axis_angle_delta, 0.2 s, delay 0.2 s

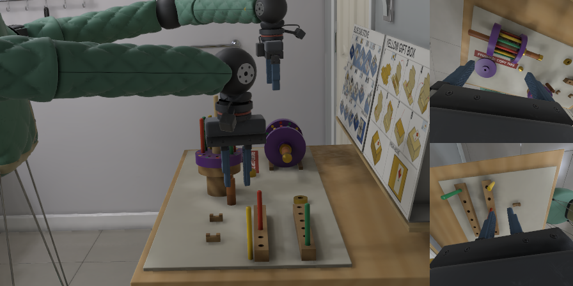R 712 -526 153, 0 0 -100, -100 -2 0, 26. L 864 57 242, 0 0 -100, 0 -100 0, 110. Camera 646 -1591 509, 2 97 -26, 100 -4 -5

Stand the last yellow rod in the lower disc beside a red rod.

right position: 1.5 -4.9 -1.4; rotation: 0.06 -0.30 0.95 1.2
left rotation: -0.77 0.39 -0.51 0.1
